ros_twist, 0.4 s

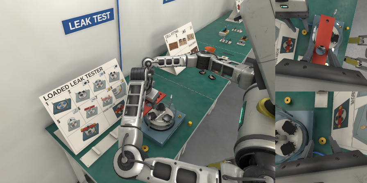R 543 -131 77, -6 43 -90, 99 12 0, 50. L 445 -43 173, -6 -37 -93, -99 15 0, 46. Base. Camera 208 467 708, 39 -66 -64, -86 -52 1

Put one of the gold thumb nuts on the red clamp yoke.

right_twist: {linear: {x: 0.001, y: -0.001, z: -0.087}, angular: {x: 0.00, y: 0.00, z: 0.00}}
right_gripper: {position: 0.050}
left_twist: {linear: {x: -0.085, y: -0.132, z: -0.010}, angular: {x: 0.00, y: 0.00, z: 0.00}}
left_gripper: {position: 0.036}
cmd_vel: {linear: {x: 0.000, y: 0.000}, angular: {z: 0.000}}
